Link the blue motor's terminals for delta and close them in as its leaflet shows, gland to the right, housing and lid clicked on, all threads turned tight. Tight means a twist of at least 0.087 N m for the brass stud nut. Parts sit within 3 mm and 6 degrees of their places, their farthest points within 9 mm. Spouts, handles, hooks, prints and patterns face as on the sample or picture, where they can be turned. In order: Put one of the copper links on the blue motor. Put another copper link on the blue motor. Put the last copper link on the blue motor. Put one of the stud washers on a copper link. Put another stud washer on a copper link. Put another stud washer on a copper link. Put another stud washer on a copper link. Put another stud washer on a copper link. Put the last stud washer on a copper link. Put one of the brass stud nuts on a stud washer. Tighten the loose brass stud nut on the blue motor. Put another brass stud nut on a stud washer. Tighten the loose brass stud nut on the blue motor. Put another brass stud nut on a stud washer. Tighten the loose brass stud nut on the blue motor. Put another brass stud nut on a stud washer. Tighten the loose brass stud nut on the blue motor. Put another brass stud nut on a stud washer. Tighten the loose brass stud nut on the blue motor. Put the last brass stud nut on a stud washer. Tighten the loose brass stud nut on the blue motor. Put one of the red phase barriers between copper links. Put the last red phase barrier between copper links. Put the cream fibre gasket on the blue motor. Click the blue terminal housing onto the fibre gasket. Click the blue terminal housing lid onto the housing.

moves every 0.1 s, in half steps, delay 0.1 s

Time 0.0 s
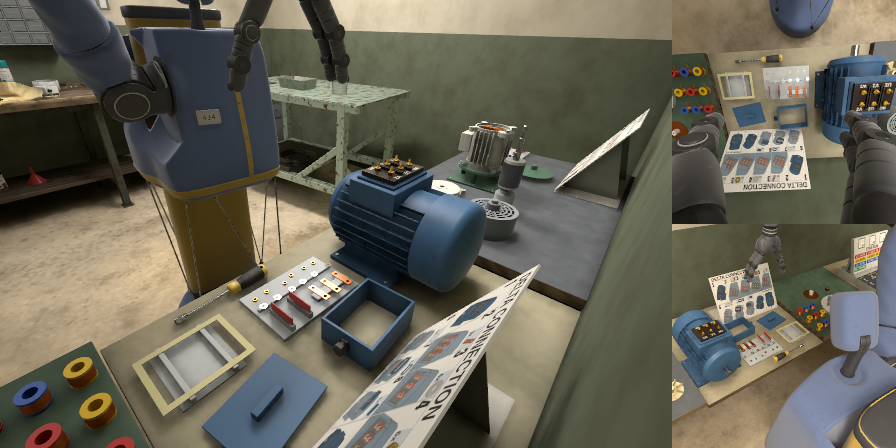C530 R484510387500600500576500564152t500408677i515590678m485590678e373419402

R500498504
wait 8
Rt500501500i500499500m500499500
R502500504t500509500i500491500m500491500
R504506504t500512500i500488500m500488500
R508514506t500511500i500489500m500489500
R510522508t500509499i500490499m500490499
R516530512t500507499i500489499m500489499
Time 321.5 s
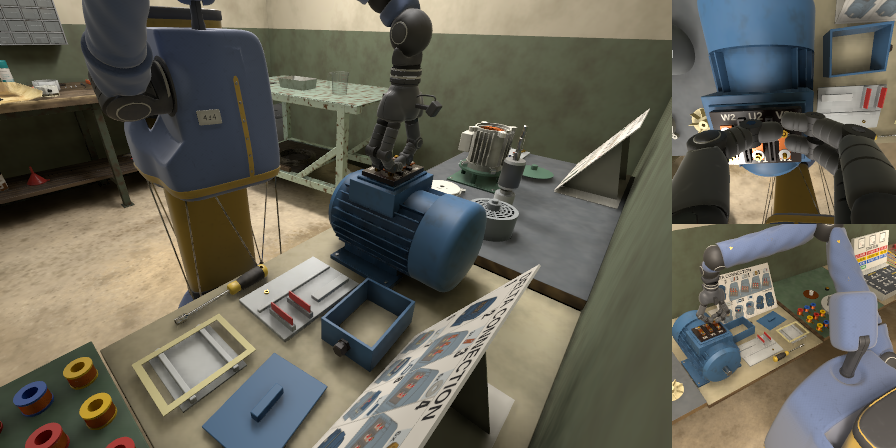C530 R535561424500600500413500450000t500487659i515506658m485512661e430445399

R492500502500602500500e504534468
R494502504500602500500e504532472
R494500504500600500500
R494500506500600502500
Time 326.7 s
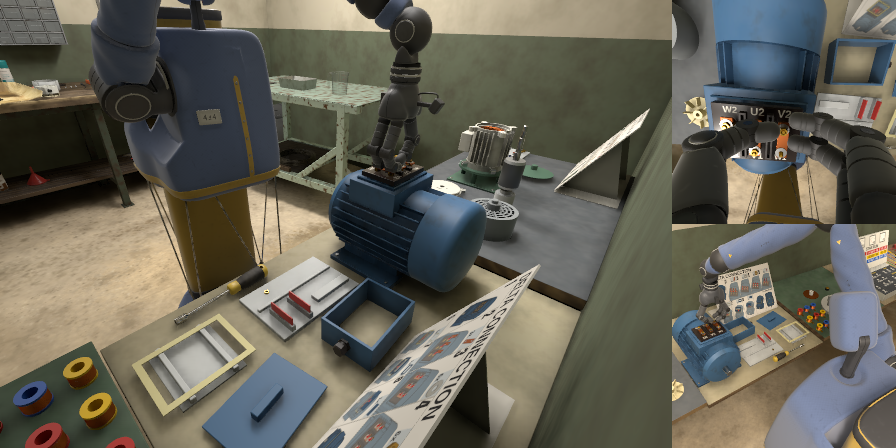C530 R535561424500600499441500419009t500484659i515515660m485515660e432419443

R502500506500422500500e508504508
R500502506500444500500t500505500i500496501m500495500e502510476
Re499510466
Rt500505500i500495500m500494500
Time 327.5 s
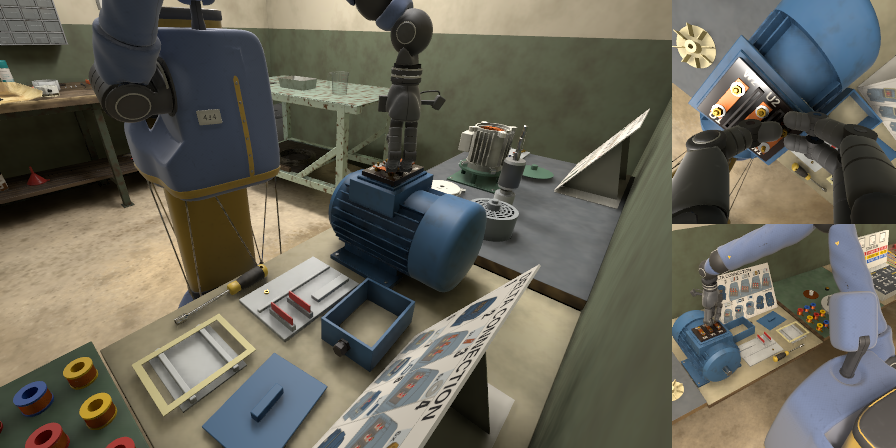C530 R536561425500600500498500400001t500486659i515509660m485511662e433419444

R500498504500506500500e502508482
R500498502500526500500i500498499m500495497e497518450
R500498500500548500500m500494497e493530418
R500498498500574500500m500493496e493534412
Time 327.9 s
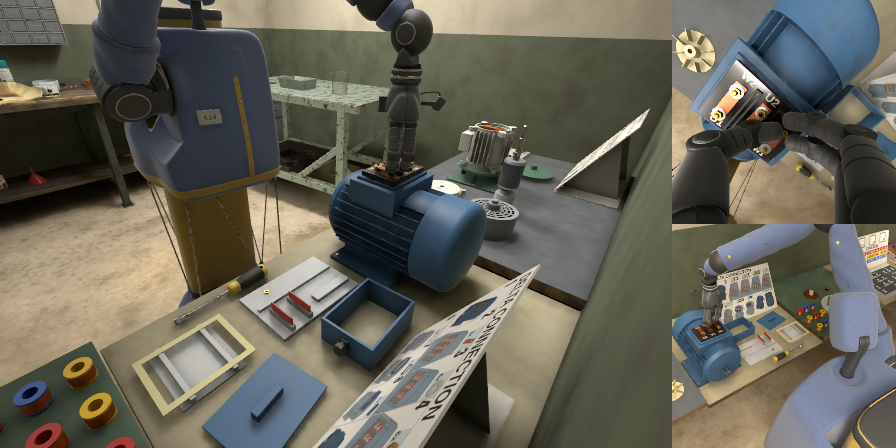C530 R536562425500600500490500401000t500487658i515507658m485512661e432421439

R498498496500594500500
R496498496498606500500
R494498498498608500500
R494500500500608500500
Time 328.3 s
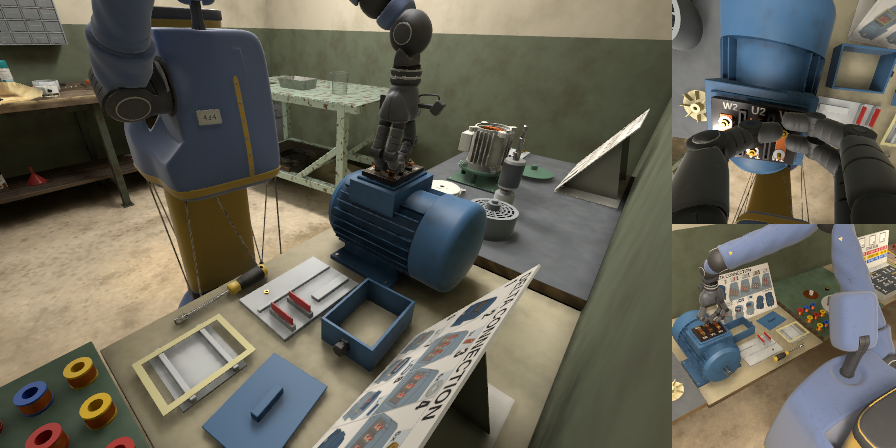C530 R536562424501600500432500427000t500487658i515507658m485512661e429427423

R494500500500606502500e501532452
R492500502500604502500
R492500504500604500500
R492500506500602500500e501532458
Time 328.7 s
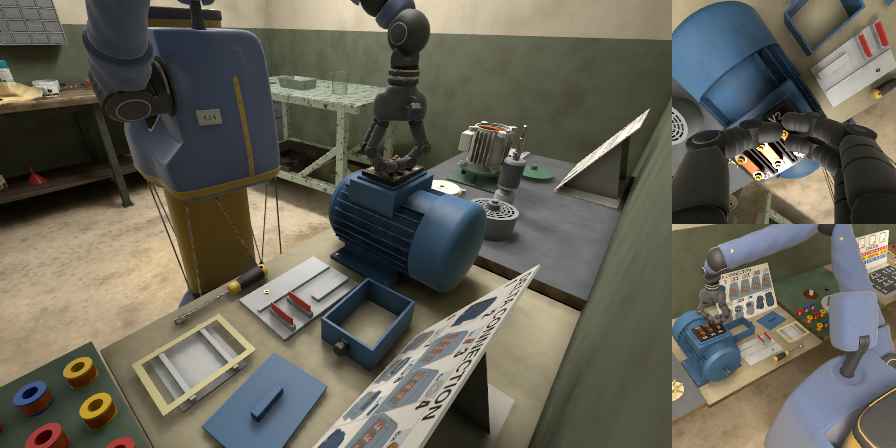C530 R534562423501600500400501507000t500487658i515507658m485512661e428435409

R492500508500602502500e505532466
R494500508500602502500e507534466
R494500510500602500500e507536464
R496500510500602500500e509536466
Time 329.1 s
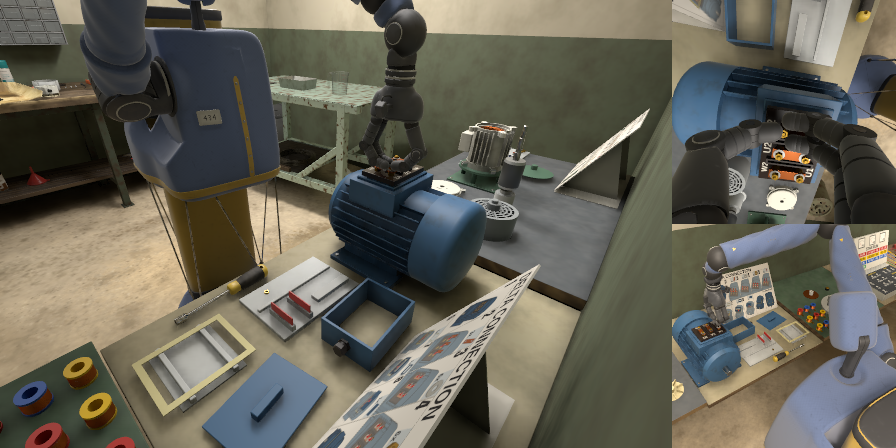C530 R533562424501600500426500568000t500487658i515507658m485512660e427439403

R498500512500604502500e512538468
R498500512500600502500e512534474
R500500512500590500500e510520488
R500500512500588500500e510518490
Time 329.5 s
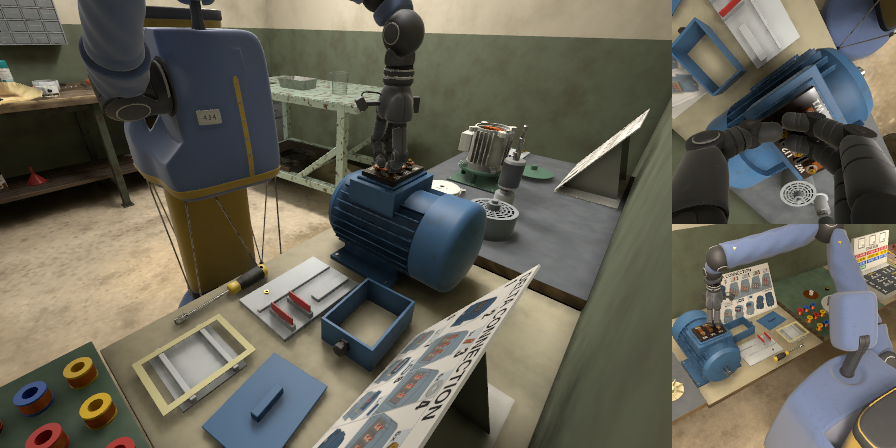C530 R532562425500600500501500600000t500487658i515507658m485512660e428446396

R502500512500592500500e514528484
R504500510500596502500e516534480
R504500510500598500500e516536480
R506500510500596500500e516534482
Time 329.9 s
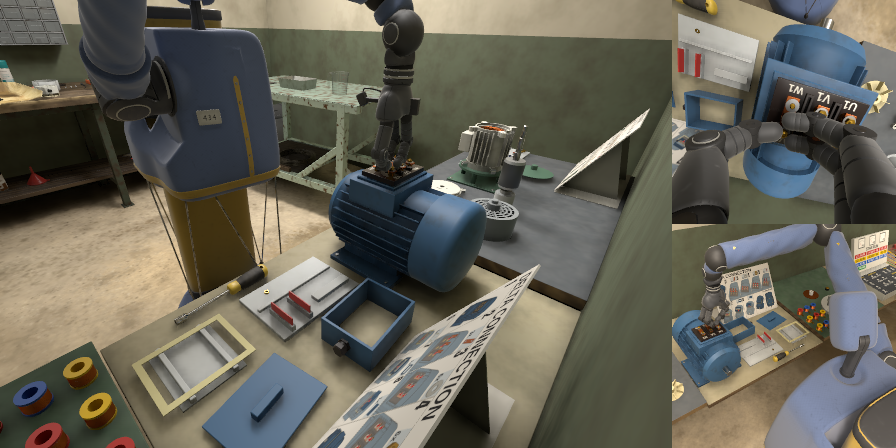C530 R533562426500600500558500581000t500487658i515507658m485512660e430450393

R506500508500598500500e516534482
R506500508500598500500e516534484
R508500506500600500500e516534486
R508500504500602500500e516534486
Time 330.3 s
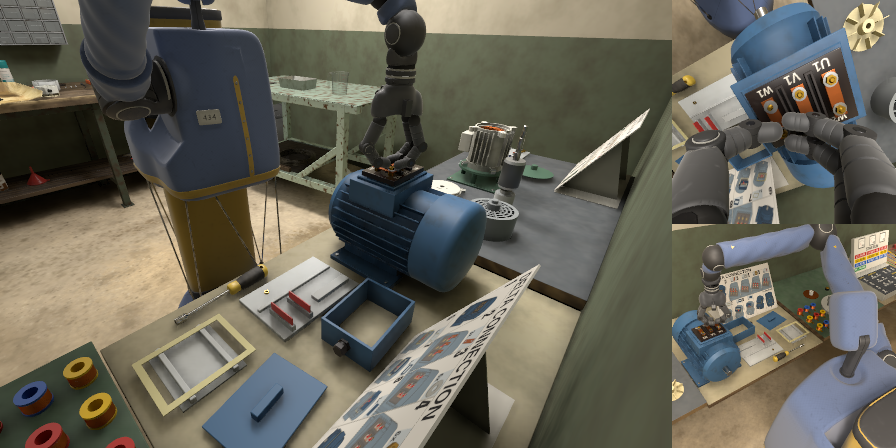C530 R534562427501600500597500522000t500487658i515507658m485512660e432457390

R506500504500592500500e512520494
R506500504500574500500e504492510
R504498504500550500500t500503499m500496498e500474520
R502496504500528500500t500501500m500499500e498474518
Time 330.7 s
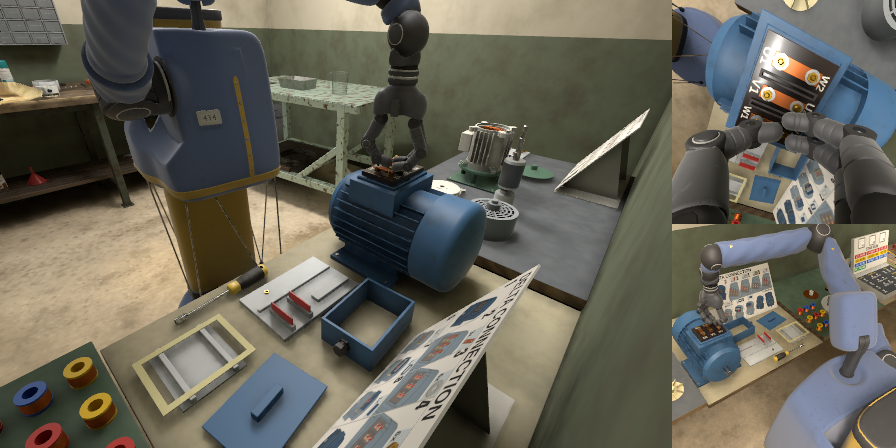C530 R535562427500600500588500453000t500487658i515507658m485512660e433457390

R500496504500502500500t500498500i500501500m500501500e496470522
R498494504500472500500t500496500i500503500m500503500e494468524
R496492504500442500500i500504500
R496494504500416498500i500505501m500502500e492472520
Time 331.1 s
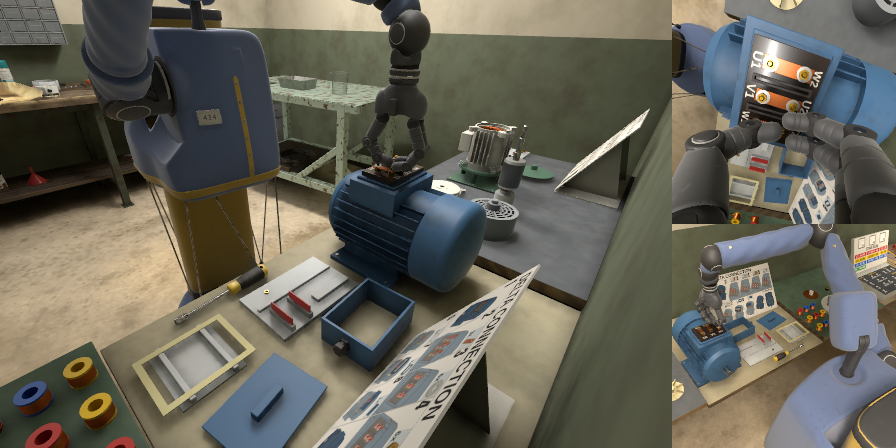C530 R535561427500600500591500460004t500485658i515508658m485514661e432451395

R494496502500406498500i500505502
R494496504500406500500i500504502
R494498502500410500500e496488510
R494498500500406500500i500502501
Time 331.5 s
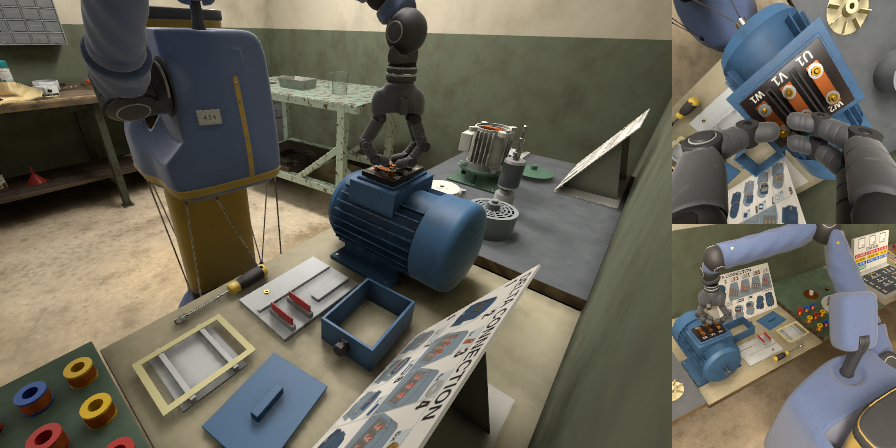C530 R534561428500600500598500518008t500483658i515513659m485515661e430446398

R494498498500400500500
R496496498500398500500e492470528
R496498496500396500500
R496496496500396500500e494468532
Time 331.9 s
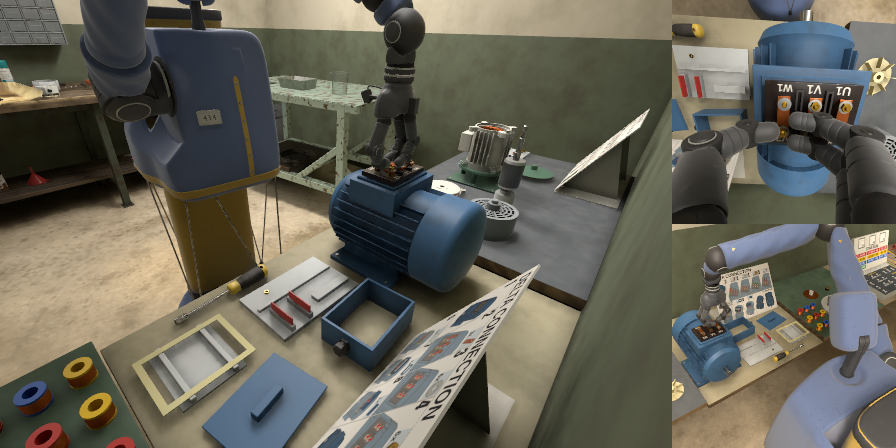C530 R533561427500600500562500579009t500483658i515515660m485515661e428441402

R498498496500396500500
R500498496500396500500e499470536
R500498496500396500500
R502496496500396500500e501472540
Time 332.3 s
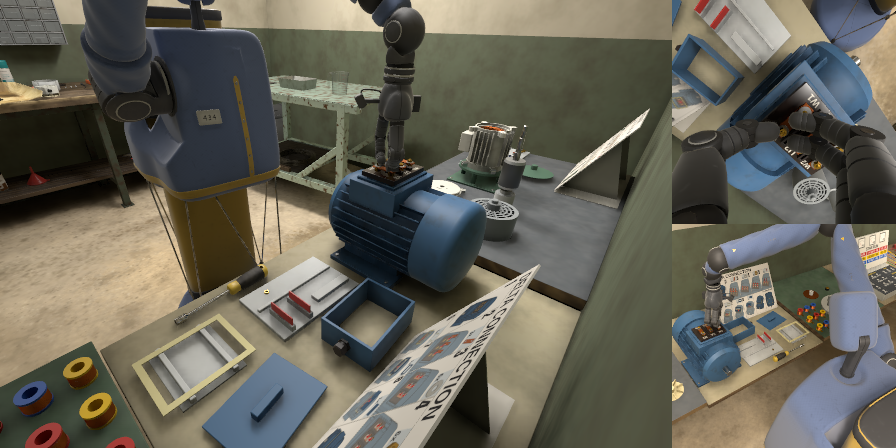C530 R532561425500600500479500598009t500483658i515515660m485515661e427432412

R504496498500396498500
R506496498500396498500e505476544
R506498498500396500500
R506498498500394500500
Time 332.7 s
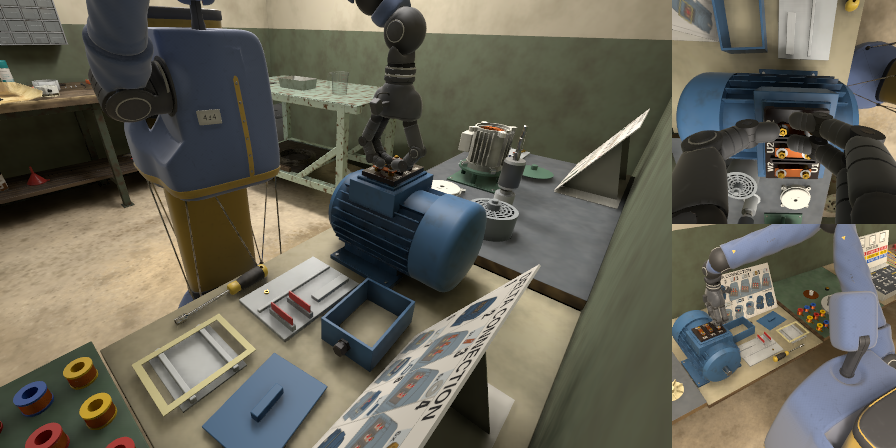C530 R533561424500600500422500563009t500483658i515515660m485515661e427427420

R506498500500394500500e511482550
R506496502500394498500
R508496504500392498500
R508496504500390500500e519484556
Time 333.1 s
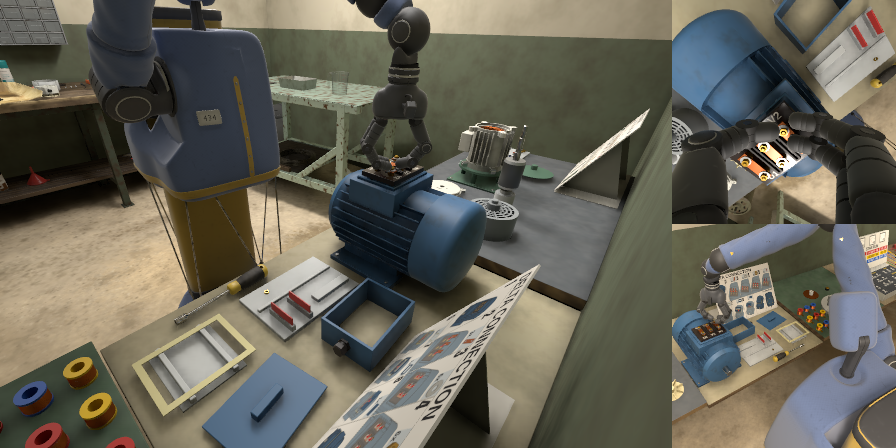C530 R534561424500600500401500489009t500483658i515515660m485515661e429423431

R506498506500392500500e521486562
R506498508500392500500
R504500508500396500500
R502500508500404500500e512498528
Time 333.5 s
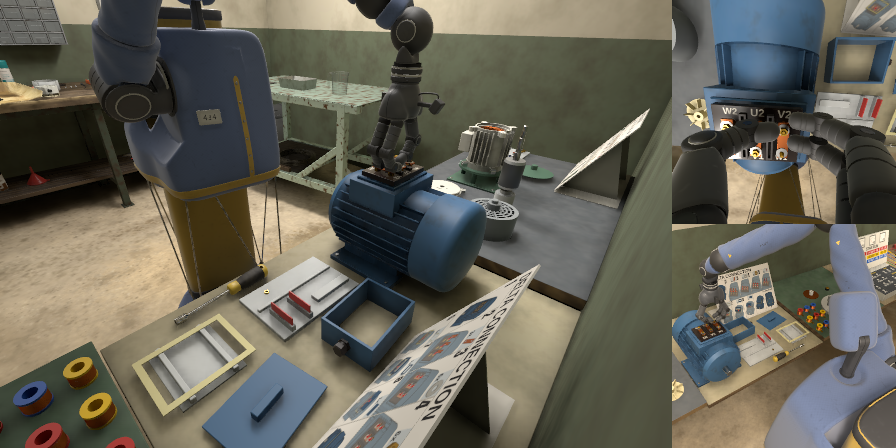C530 R536561424500600500440500420009t500483658i515515660m485515661e433419444

R500502508500418500500e504504496
R500502506500440498500t500504500i500496500m500495499e500508474
R500500502502470500500t500505500i500495500e500510470
R500498502500494500500t500505500i500495500m500495500e500510472
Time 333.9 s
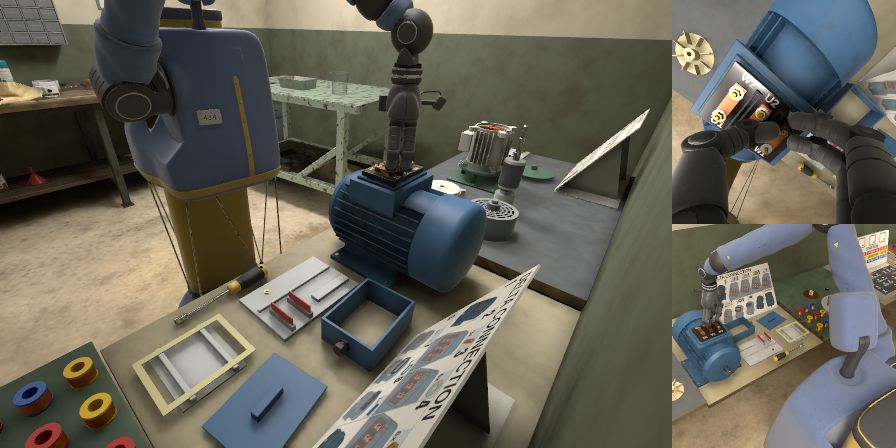C530 R536562425500600499496499400008t500484658i515514660m485514660e433419446

R500498504500504500500t500504500i500495500m500500501e502508482
Rt500500499i500500499m500499499e504504492
Rt500502498i500499499m500497498
Rt500503496i500499498m500494496
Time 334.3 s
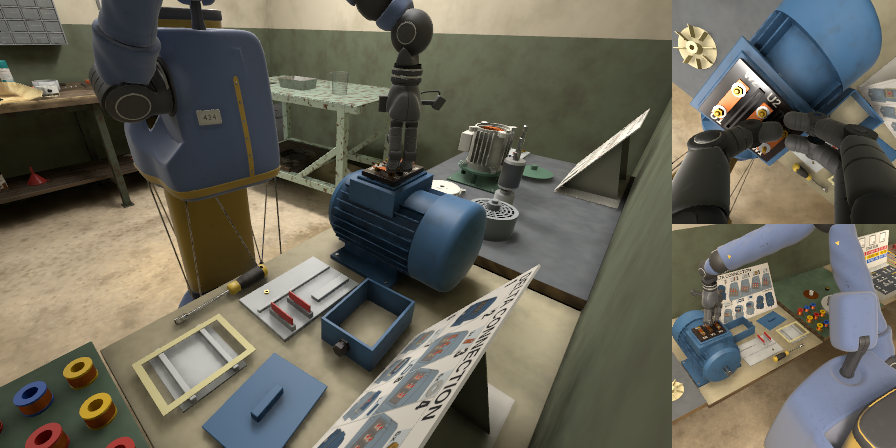C530 R536562425500600500498500400001t500487659i515509660m485513661e433420443

R500498502500504500500t500504497i500498499m500495497
R500498500500524500500t500505497i500497499m500494497e497518452
R500498498500550500500e491532412
R498498496500580500500
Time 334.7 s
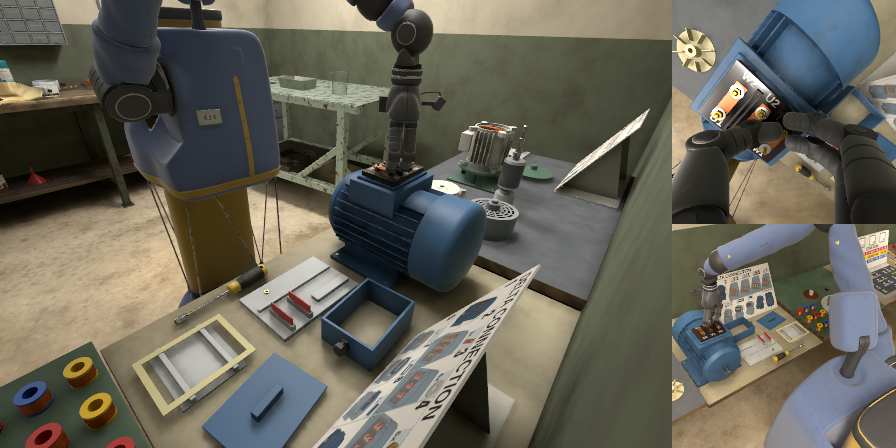C530 R536562425500600500486500401000t500488658i515507658m485513661e431422434

R496500496498600500500m500493497
R494500496498608500500
R494500498500608500500
R492500500500608500500
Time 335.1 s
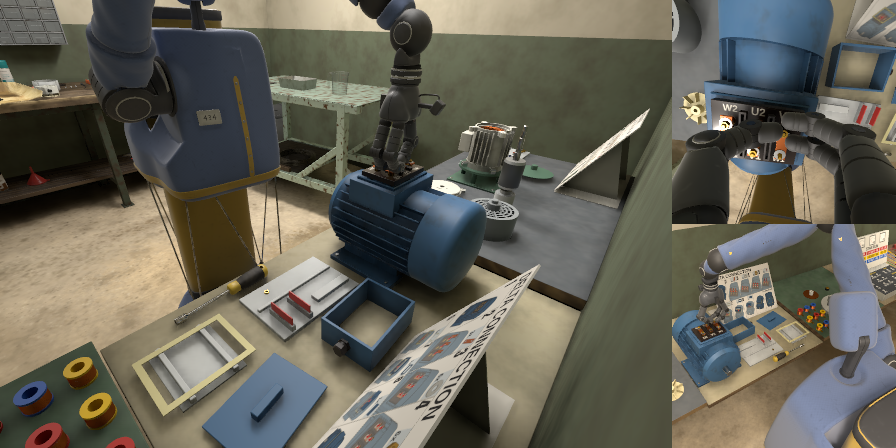C530 R536561424501600500423500436000t500487658i515506658m485512661e429428420

R492500502500606502500
R492500502500604502500
R492500504500602502500e503532458
R492500506500602500500e503530462
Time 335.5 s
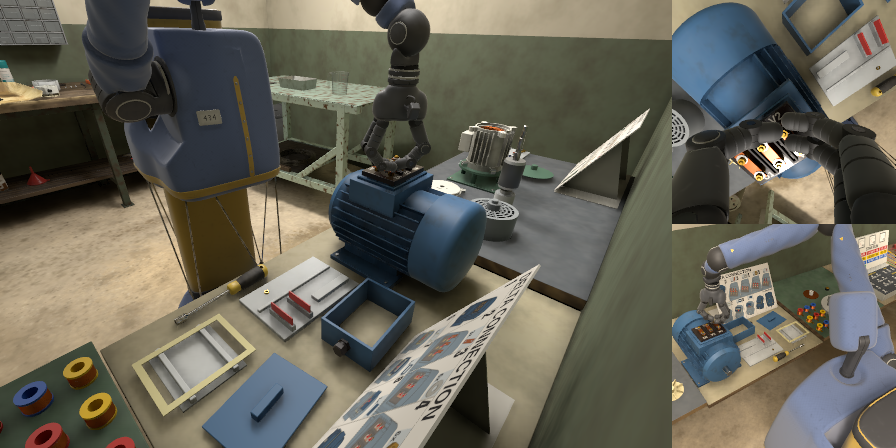C530 R534561423500600500400500499000t500487658i515506658m485512661e428433412

R492500508498600500500
R494500508500600500500
R496500510500602502500
R496500510500602502500e510534470
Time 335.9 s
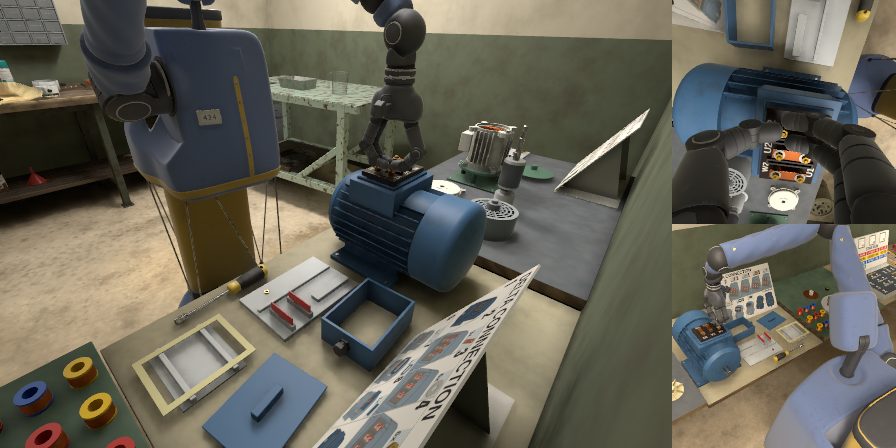C530 R533561424501600500434501575000t500487658i515506658m485512661e428442401

R498500512500598500500e510530474
R498500512500590500500e510532476
R500502510500584500500e510520488
R502502510500590502500e512520490
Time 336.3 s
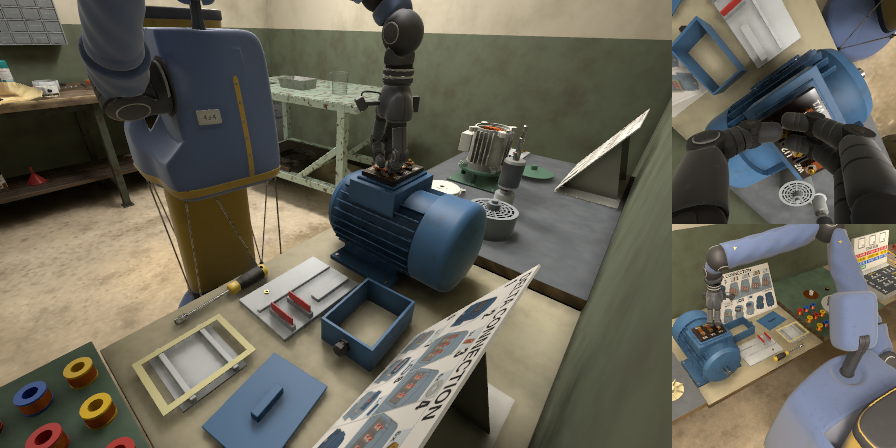C530 R532561425501600500490500600000t500487658i515506658m485512661e428446397

R502500512500596502500e514528484
R504500510500598500500e514536478
R504500510498600500500e514536478
R506500510500602500500e516536480
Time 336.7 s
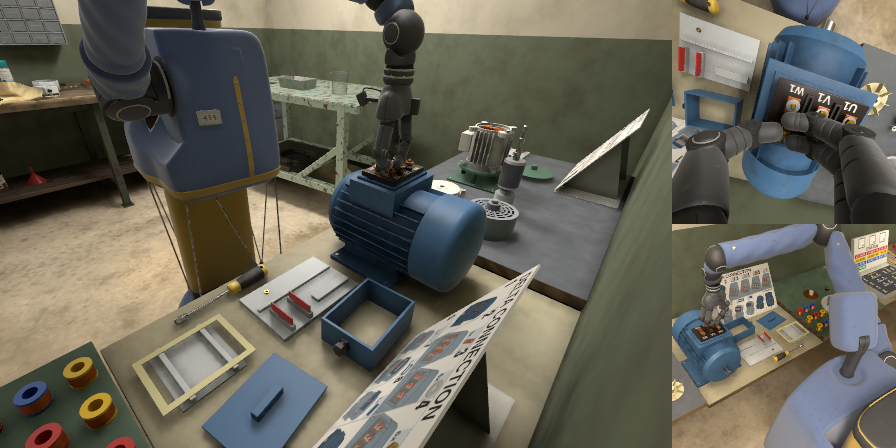C530 R532561426500600500557500582000t500487658i515506658m485512661e430450394

R508500508500602500500e516534482
R508500506500602500500e516534484
R508500506500602500500e516536484
R508500504500600500500e516534484
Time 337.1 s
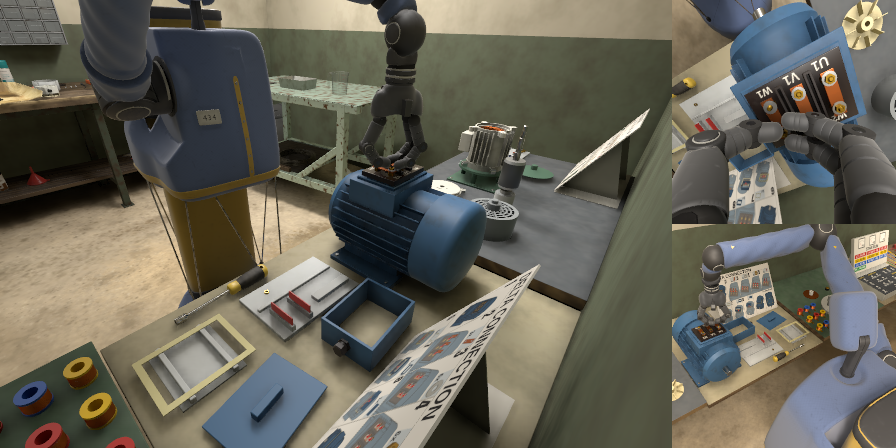C530 R534561427500600500598500520000t500487658i515506658m485512661e432457390

R506500502500590500500e510508500
R506500502500574500500t500505498e500472522
R504500502500548500500t500502499m500497498e496466526
R502498502500524500500t500499500m500500501
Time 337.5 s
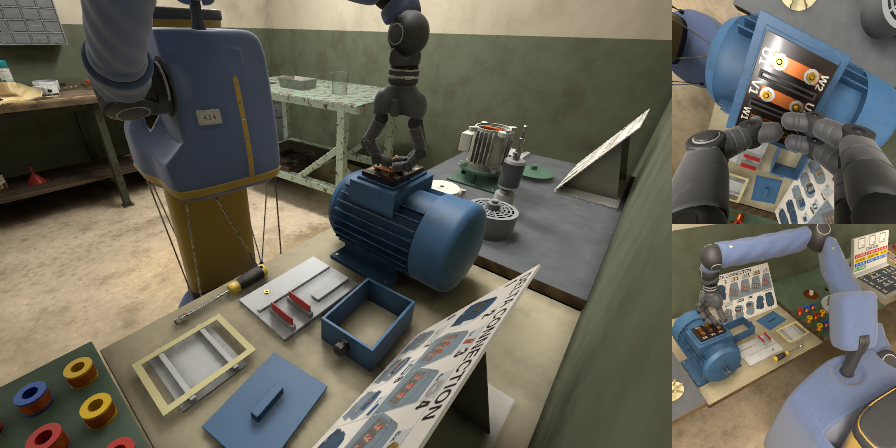C530 R535562427500600500590500455000t500487658i515506658m485512661e433457390

R500496502500494500500t500498500i500502500m500502500
R498494504500466500500t500496500i500503500m500503500
R496492506500438500500i500504500m500504500e494478514
R494494506500412500500t500498500i500506501m500502499e492470520
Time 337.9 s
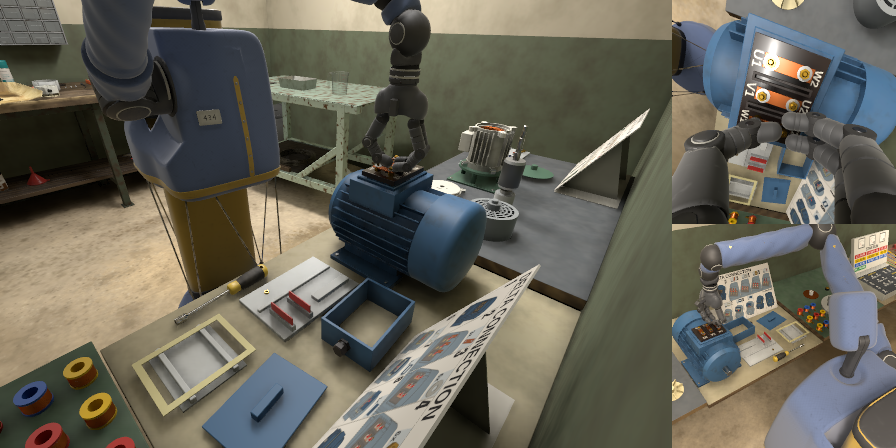C530 R535561427500600500590500456003t500485659i515507658m485514661e433454392

R492496504500398500500i500506501
R494496502500398500500i500505502e490470522
R494498500500396498500
R494498498500396498500e488468524
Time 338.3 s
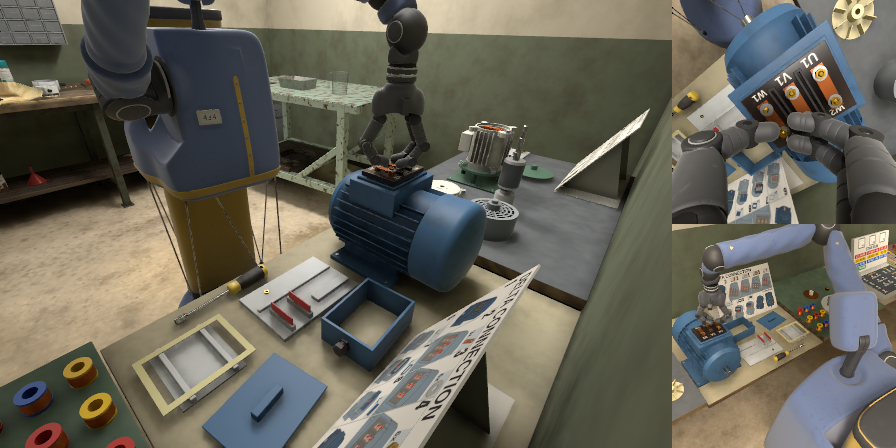C530 R534561427500600500597500525009t500483658i515514659m485515660e431447397

R494498498500396500500
R496496498500396500500
R498496498500396500500e494470530
R498498496500396500500
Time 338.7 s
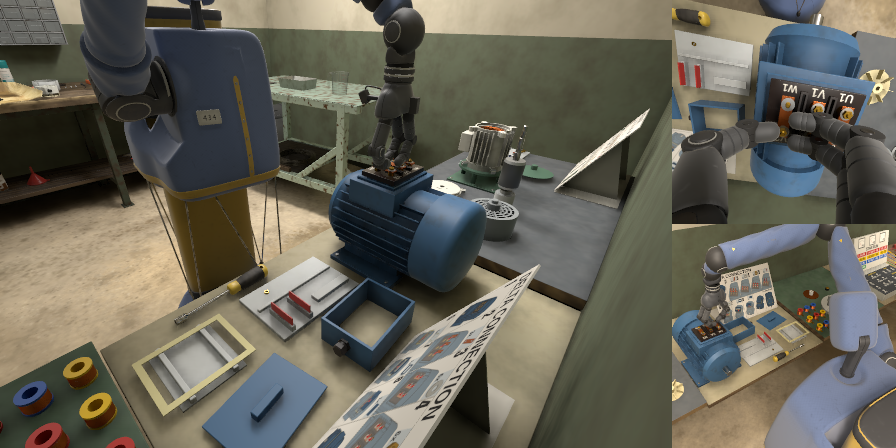C530 R532561426500600500543500590009t500483659i515515660m485515660e428438405

R498496496500396500500e499470538
R500498494500396500500
R502496496500396500500e501472540
R502498496500396500500
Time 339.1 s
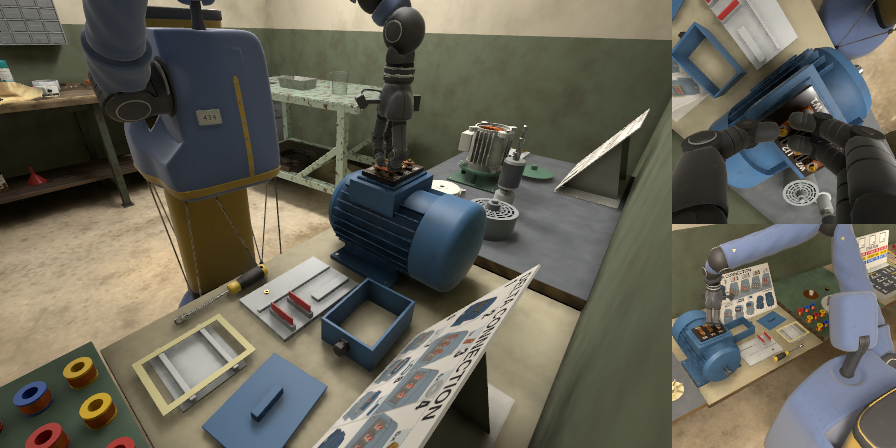C530 R532561425500600500468500595009t500483659i515515660m485515660e427431413

R504498498500396500500e505476542
R506498498500396498500
R506496500500396498500e509478546
R506496500500394500500
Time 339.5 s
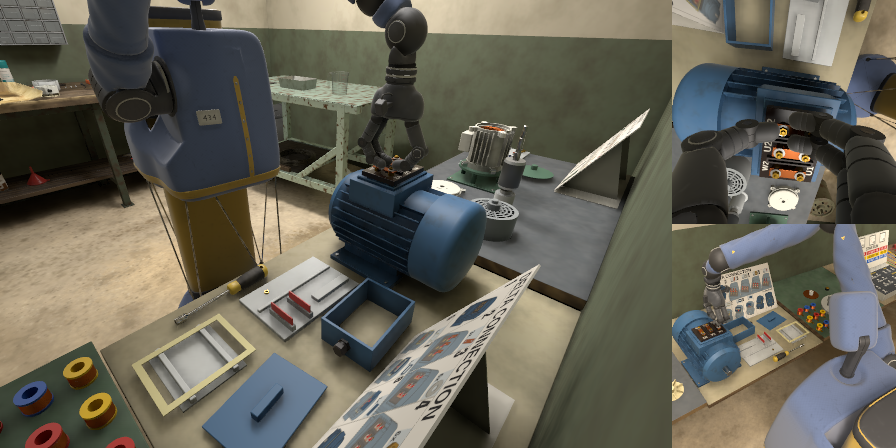C530 R533561424500600500416500554009t500483659i515515660m485515660e428427421

R506498502500394500500
R508498502500390500500e515484554
R508498504500390500500e515484558
R508496506500392498500e515486556
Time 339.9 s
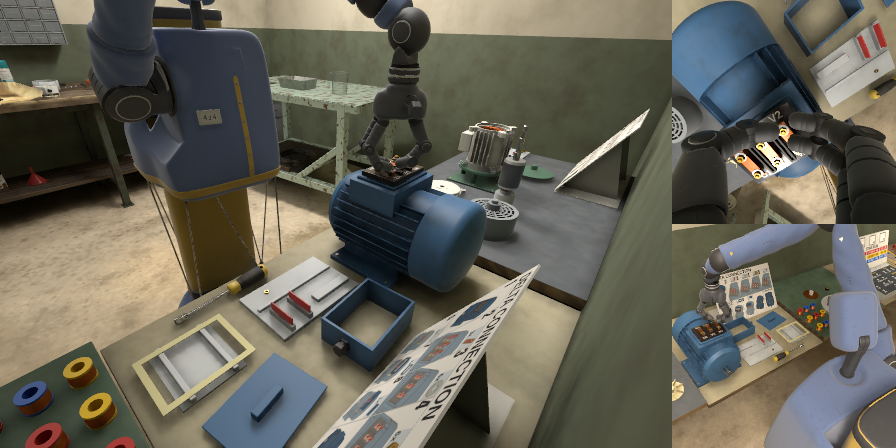C530 R534561423500600500403500477009t500483659i515515660m485515660e430422432

R506496506500392500500e517488554
R504498508500394500500
R504500508502398500500
R502500508502412500500e508502516
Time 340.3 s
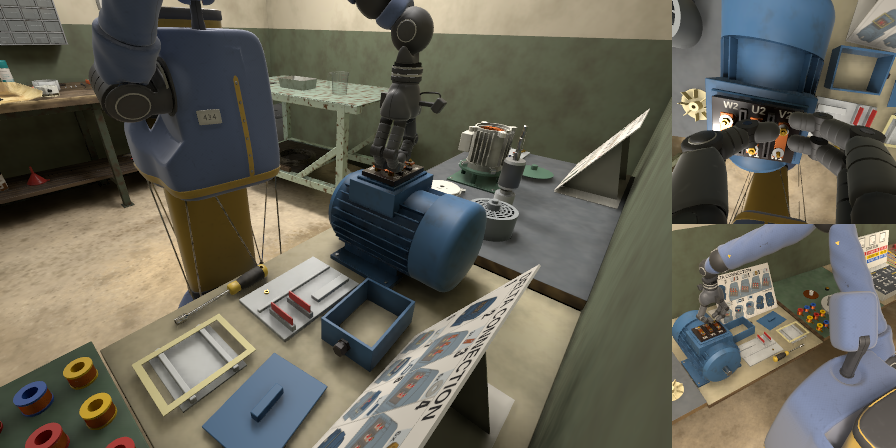C530 R536561424500600499449499414009t500483659i515515660m485515660e433419445

R500502506500432500500t500501500i500499500m500499500e502506486
R498502504500458500500t500506500i500495500m500495500e498510470
R500500502500488500500e500510470
Ri500495500m500495500
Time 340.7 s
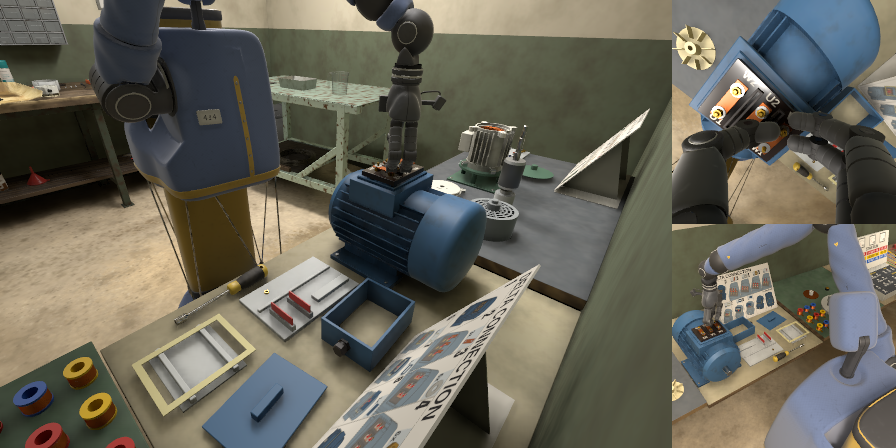C530 R536562425500600500499500400007t500485659i515514660m485514660e433419445

Rt500499500i500495500m500495500
Rt500502498i500500499m500498499
Rt500504497i500499499m500497498
Rt500506496i500499498m500496496
R500498502500516500500t500512493i500493496m500491494e498510470
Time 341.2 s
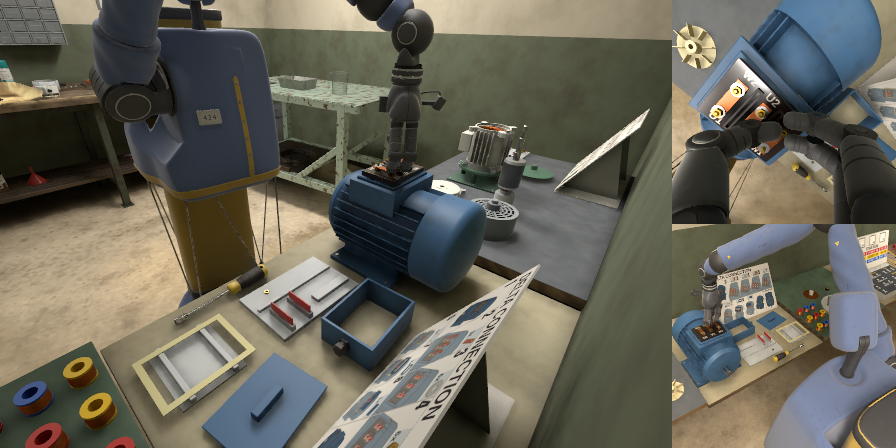C530 R536562425500600500498500400001t500486659i515509659m485511661e433420443

R498498500500538500500t500518487i500488492m500484490e493522434
R498498498500562500500t500521484i500486491m500480487e491532408
R496498496500584500500t500522484i500489494m500478487
R496498496500598500500m500477486
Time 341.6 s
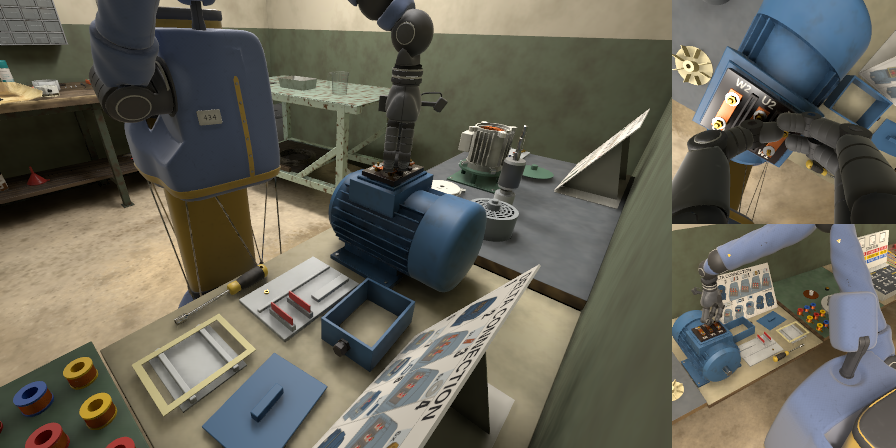C530 R536562425500600500473500404000t500488659i515501655m485513661e431423432

R494500498498602500500t500523483i500491495e497536434
R492500498498606500500i500491494m500476485e497548420
R490500500500608500500
R490500502500608500500
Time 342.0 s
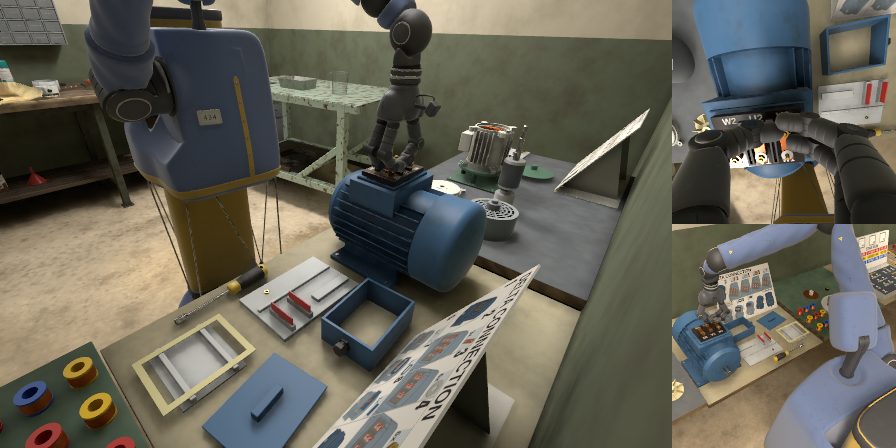C530 R536561424501600499414500448000t500489659i515500656m485513661e429430417

R490500504500604502500
R490502506500602502500
R490502508500602502500e503534462
R490502510500600500500e503532466
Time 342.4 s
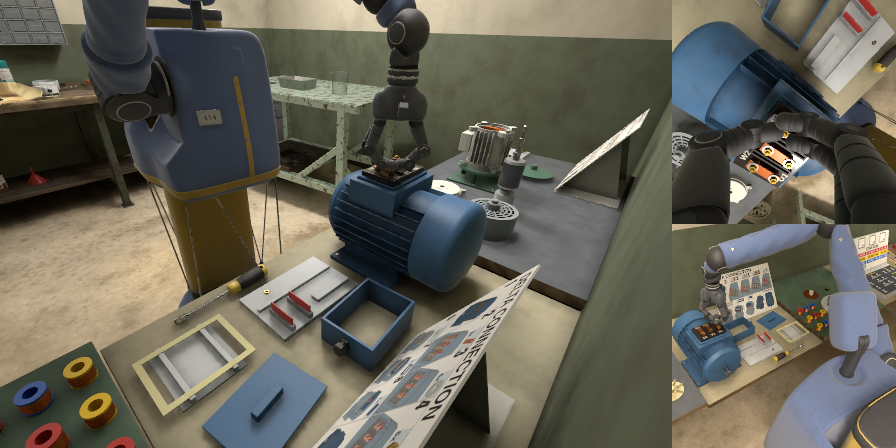C530 R534561423500600500403500524000t500489659i515500656m485513661e428438405

R492502512500602500500e505534466
R492502512500600502500e510536468
R494502514500594502500e512536472
R496502514500586500500e508522486
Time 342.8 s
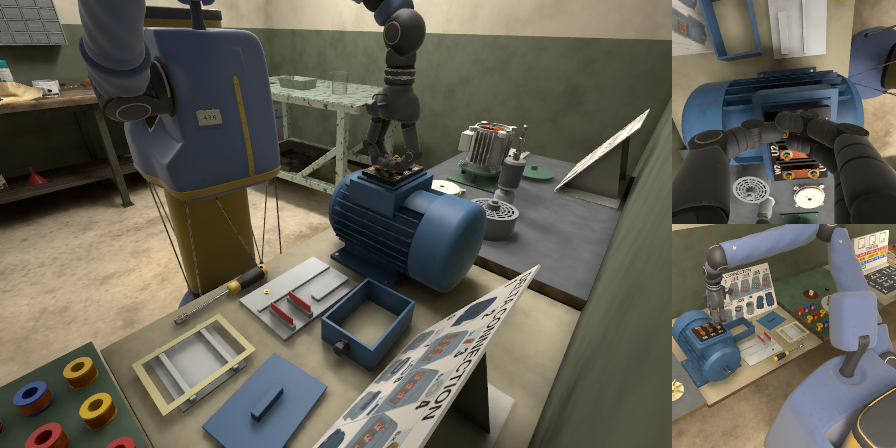C530 R533561424501600500446501584000t500489659i515500656m485513661e428444398

R498502512500572500500e508512494
R498502512500556502500
R500502512500546502500
R500502512500542500500
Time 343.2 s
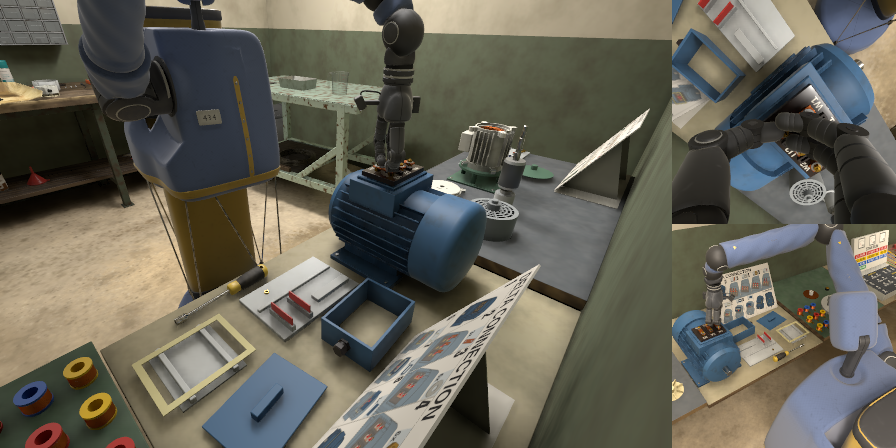C530 R532561425500600500502500600000t500489659i515500656m485513661e429448395

R500502512500542500500
R502502512500544500500
R502502512500544500500e510514494
R502502510500544500500
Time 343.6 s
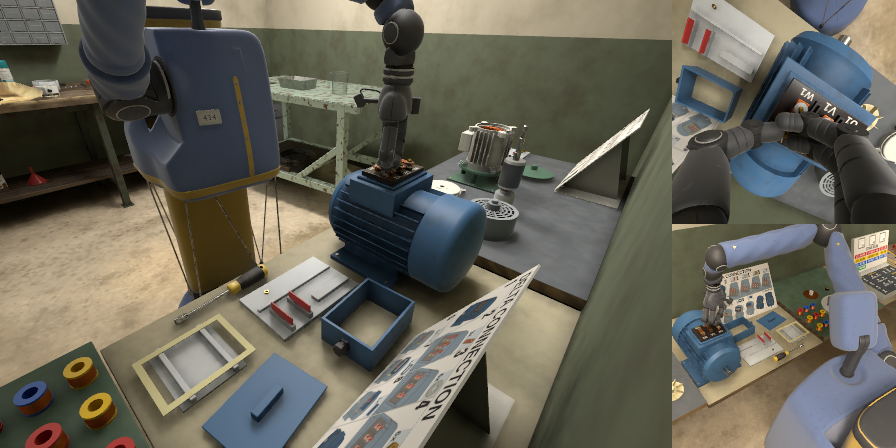C530 R532561426501600500535500594000t500489659i515500656m485513661e429451392

R502502510500542500500e506500506
R504502510500542500500e504488516
R504502510500542500500t500523484i500491494m500475484e508498510
R504502510500544500500e510512498
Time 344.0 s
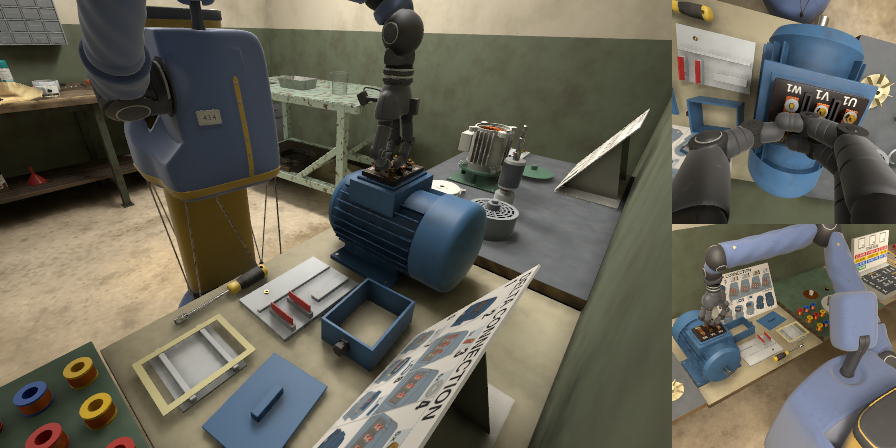C530 R532561426501600500559500580000t500489659i515500656m485513661e429450394

R504502510500544500500
R504502508500544500500
R506502508500544500500e510502504
R500498502500486500500e500498502
